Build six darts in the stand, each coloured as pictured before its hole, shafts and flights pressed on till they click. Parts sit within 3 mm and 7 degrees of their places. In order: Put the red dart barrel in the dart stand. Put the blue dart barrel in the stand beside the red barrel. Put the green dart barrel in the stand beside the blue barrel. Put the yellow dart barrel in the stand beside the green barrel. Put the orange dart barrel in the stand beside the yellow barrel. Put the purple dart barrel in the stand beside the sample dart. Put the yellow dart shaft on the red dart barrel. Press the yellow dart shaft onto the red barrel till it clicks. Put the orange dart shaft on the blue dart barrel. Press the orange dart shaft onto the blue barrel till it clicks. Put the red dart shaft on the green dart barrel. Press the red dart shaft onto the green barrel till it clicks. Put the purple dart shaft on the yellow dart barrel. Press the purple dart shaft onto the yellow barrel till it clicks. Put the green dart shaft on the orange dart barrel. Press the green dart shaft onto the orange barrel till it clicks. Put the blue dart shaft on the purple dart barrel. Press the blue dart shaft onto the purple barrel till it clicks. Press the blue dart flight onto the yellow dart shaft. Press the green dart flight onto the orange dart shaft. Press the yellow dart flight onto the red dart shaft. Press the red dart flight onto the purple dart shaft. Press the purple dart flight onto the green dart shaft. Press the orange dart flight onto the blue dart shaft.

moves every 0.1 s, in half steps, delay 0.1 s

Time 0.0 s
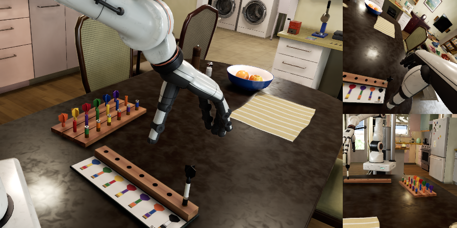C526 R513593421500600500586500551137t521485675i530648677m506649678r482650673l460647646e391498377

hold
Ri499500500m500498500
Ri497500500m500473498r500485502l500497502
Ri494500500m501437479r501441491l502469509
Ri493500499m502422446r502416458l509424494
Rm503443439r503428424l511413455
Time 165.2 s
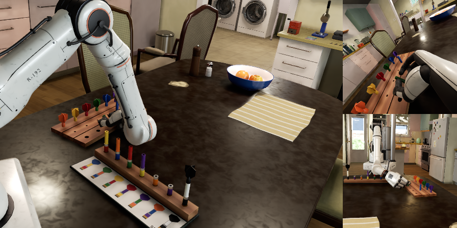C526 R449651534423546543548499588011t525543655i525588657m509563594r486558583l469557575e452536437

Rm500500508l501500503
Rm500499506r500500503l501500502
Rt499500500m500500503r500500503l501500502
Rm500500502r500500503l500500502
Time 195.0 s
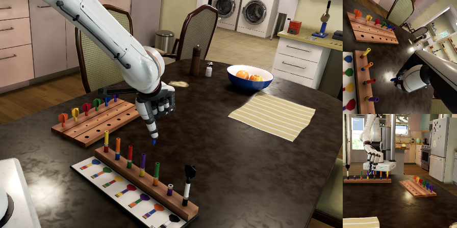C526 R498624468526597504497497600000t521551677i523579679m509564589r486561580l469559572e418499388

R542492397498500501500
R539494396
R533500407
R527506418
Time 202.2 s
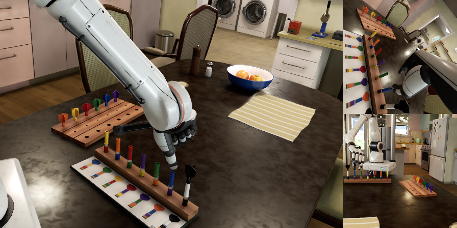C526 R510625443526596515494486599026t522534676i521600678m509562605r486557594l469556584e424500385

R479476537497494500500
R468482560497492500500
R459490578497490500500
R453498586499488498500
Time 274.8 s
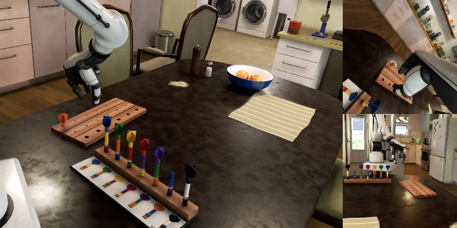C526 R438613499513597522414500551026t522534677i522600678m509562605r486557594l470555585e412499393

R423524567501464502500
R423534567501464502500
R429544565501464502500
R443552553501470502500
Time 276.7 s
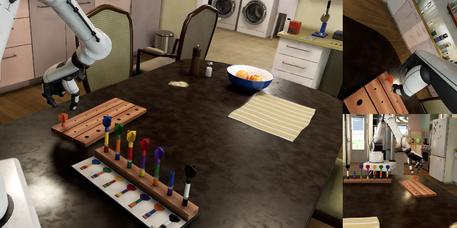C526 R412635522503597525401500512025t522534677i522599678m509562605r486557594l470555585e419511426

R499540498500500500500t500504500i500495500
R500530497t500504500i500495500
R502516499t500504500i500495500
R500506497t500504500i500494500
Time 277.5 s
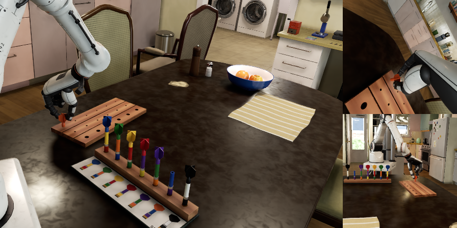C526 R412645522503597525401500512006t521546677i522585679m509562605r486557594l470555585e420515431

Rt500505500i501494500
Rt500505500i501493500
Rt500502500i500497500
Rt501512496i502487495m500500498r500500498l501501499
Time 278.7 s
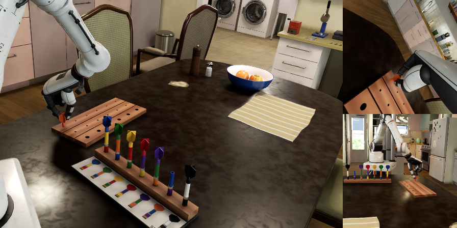C526 R412645522503597525401500512000t521553676i525577678m509561596r486558586l470557577e420515431

R500492500t505530488m500500496r500501496l500501497
R500484497
R500468497m500501497r499501497l500501498
R503452495500502500500m500502498r499502498
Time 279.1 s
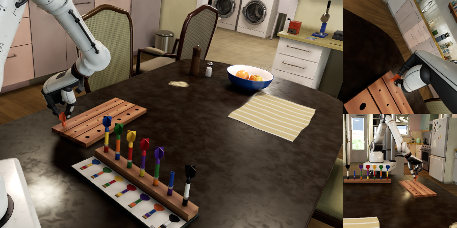C526 R412643522503597525401500512000t521553676i525577678m509561591r486559581l469559574e419513429

R509432489500504500500
R520418480500508500500
R533416468500514500500
R544418459498520501500
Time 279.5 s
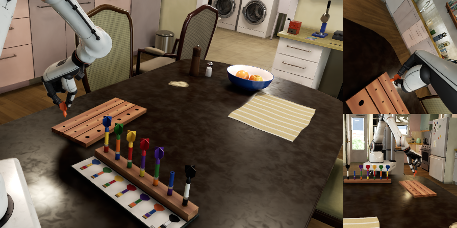C526 R414630520504597525401500515000t521553676i525577678m509563590r485560580l469559573e418509422

R554428450498524501500
R559438443500526500500
R564446439500528500500
R566452439498528501500t506531487m500501499r500501499l500500499
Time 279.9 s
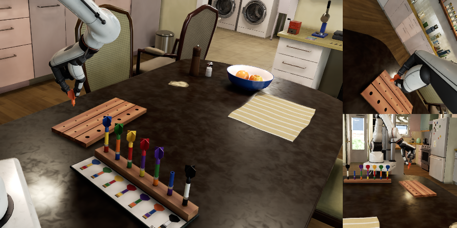C526 R425614509508596525405499532000t521553676i525577678m509563590r485560580l469559573e416501405

R569458437498530501500
R572464434499530498500
R574466433499532498500
R574470433499532498500
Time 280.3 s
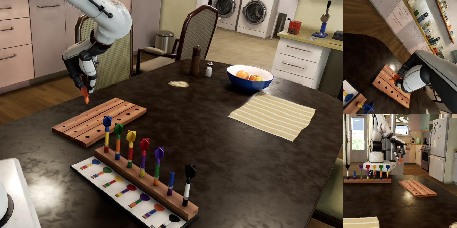C526 R440604496512596524415498552000t521553676i525577678m509564589r486561579l468559572e411498390

R574474433499532498500
R575476431499532498500
R575478431499532498500
R574480433499532498500
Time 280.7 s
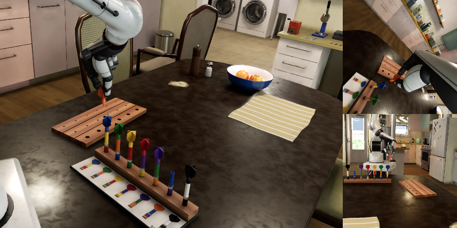C526 R457598481517596521430497571000t521553676i525577678m509564589r486561579l468559572e405497381

R575482434499532498500
R577486433499534498500
R575488431499534498500
R577490430499534498500
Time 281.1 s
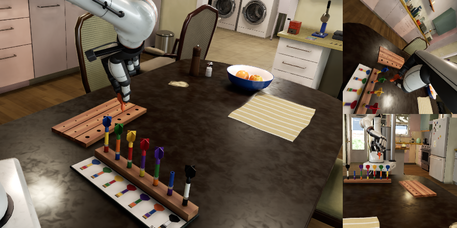C526 R473594467521596517449496586000t521553676i525577678m509564589r486561579l468559572e399498377

R578496431499532498500t507530487
R578502431499532498500
R577510433499534498500
R575518434497534497500
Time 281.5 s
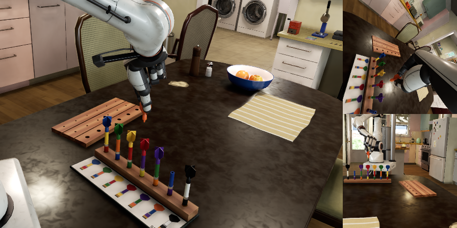C526 R490593452524596512472495596000t522553676i525577678m509564589r486561579l468559572e398498378

R572534437497530497500
R566550442499528496500
R550562457500522497500
R532564472499514498500
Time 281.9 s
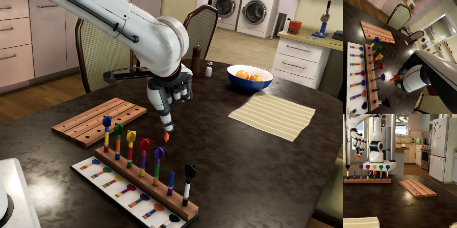C526 R506600438527596507495495600000t522553676i525577678m509564589r486561579l468559572e403497380

R517560486497508497500
R508546493
R500528497
R499514498
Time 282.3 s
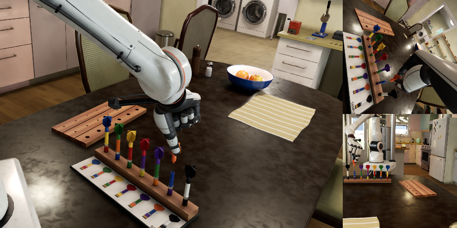C526 R510613434528596504501495600000t522553676i525577678m509564589r486561579l468559572e411498382

R499504498
hold
R500500500
R500500500t508530488
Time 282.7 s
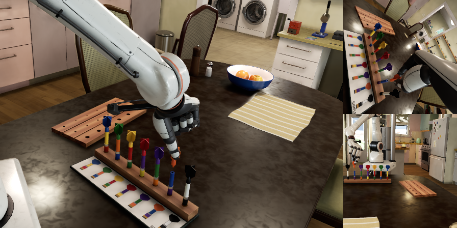C526 R510615434528596504501495600000t522553676i525577678m509564589r486561579l468559572e411498382

hold
hold
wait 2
R499508498504498499500
R499516498509498498500
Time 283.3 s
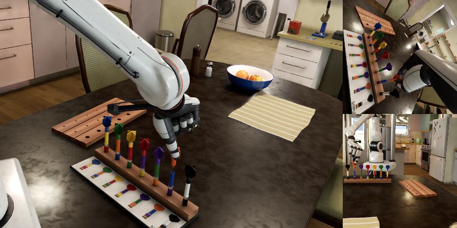C526 R510615434528596504501495600000t522553676i525577678m509564589r486561579l468559572e412498382

R502518499
R500514500
R500508500502500499500
R499504498
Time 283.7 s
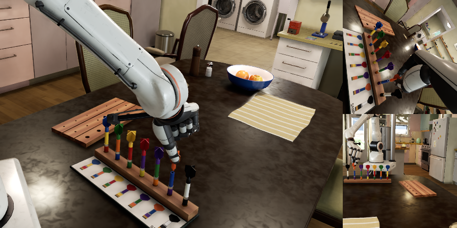C526 R511618434529595508501492600000t522553676i525577678m509564589r486561579l468559572e414498382

R499504498
R500506500
hold
R500504500
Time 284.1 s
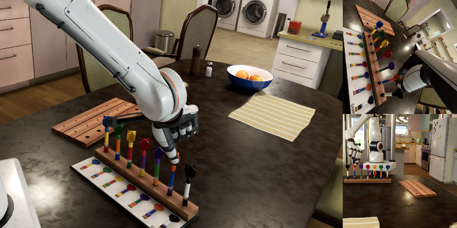C526 R511619434530595508500491600000t522553676i525577678m509564589r486561579l468559572e415498382

R499510498
R497514497498500501500
R496514498
hold
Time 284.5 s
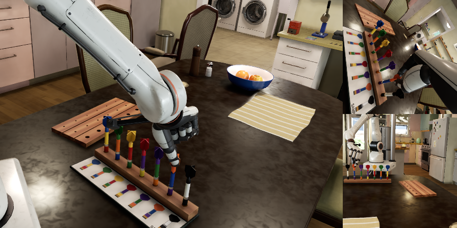C526 R511620434529595508501491600000t522553676i525577678m509564589r486561579l468559572e416498382

hold
hold
R497516497t509530488
R497524497
R497524497500498503500
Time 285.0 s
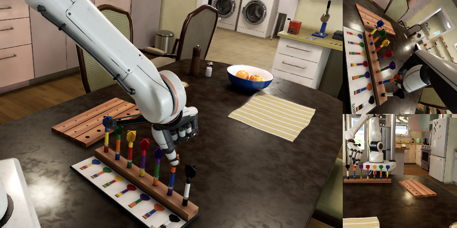C526 R510621434530595508501491600000t522554676i525577678m509564589r486561579l468559572e416498382

Rt503530488
R499514498
R500512500500500500500
R500508500
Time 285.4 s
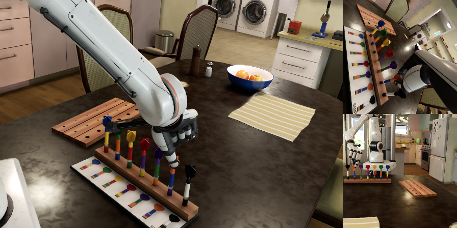C526 R510622434529595508500491600000t521554675i524577678m509564589r486561579l468559572e417498382

R500504500
hold
R500504500
hold
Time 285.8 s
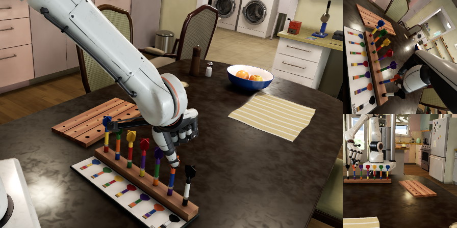C526 R511622434529595509500491600000t521554676i525577678m509564589r486561579l468559572e417498382

hold
R499502498t502516495i502483494
Rt501500500i500499500
Rt500499500i500501500
Rt500499500i500501500
Rt500498500i500502500
Ri500502500
Rt501491500i498510499m500498506r500498505l501498505
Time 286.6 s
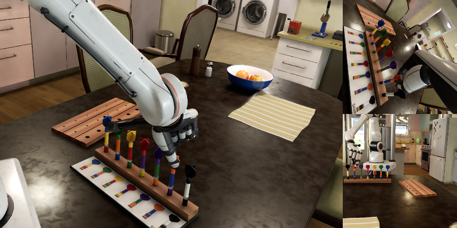C526 R510622434529595508500491600001t520550676i524580679m509564589r486561579l468559572e417498382

R500498500t501484500i497518498m500499506
R500494500t501482500i497520499m500498511r500497510l501497508
R499488498t500490500i498512500m500500507r500499506l501499505
R499474498i499503501m500501506l500500504
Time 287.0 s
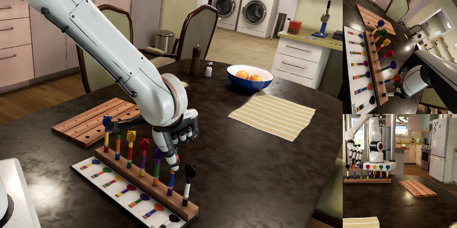C526 R511622434529595508500491600022t521536676i522596677m509563595r486558585l469557577e417498382

R497460497t500501501m500500503r500500503l501500502
R494446490m500500503r500500503l501500502
R489436478i500499500m499500503r500500503l501500502
R484438469m499500503r500500503l500500502
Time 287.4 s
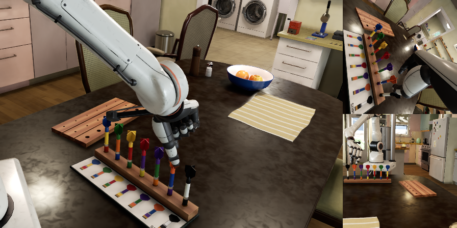C526 R510612433529595509500491600026t521534677i521600678m509562602r486558591l470556582e408497381

R482450468
R483466472m500500502l501499501
R487482476l501499501
R492496485m500500501
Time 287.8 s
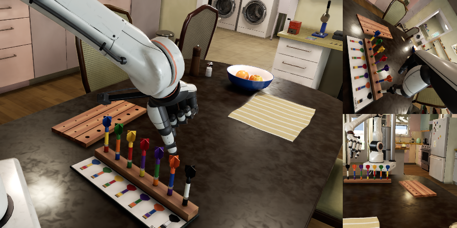C526 R506602427530595509500491600026t521534677i521600678m509562604r486557593l469556584e401497380

R498504494
hold
hold
hold
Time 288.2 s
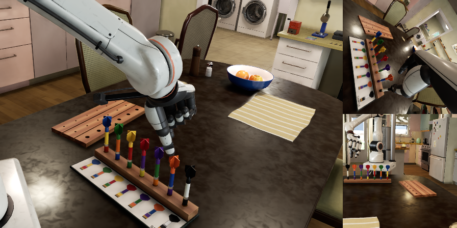C526 R505603425529595509500491600026t521534677i521600678m509562605r486557594l470555584e400497380

hold
hold
hold
hold
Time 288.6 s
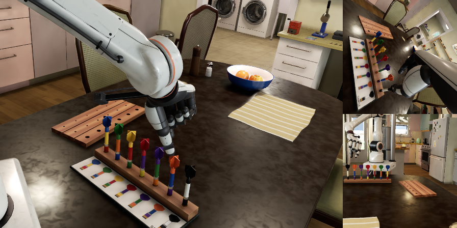C526 R505602425529595509500491600026t521534677i521600678m509562605r486557594l470555584e400497380

hold
hold
hold
hold
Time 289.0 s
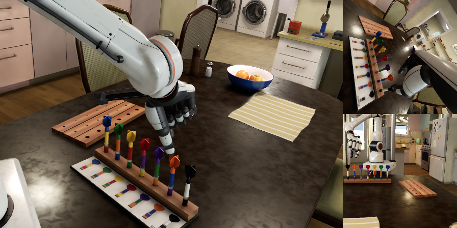C526 R506602425529595508500491600026t521534677i521600678m509562605r486557594l470555584e400497380

done
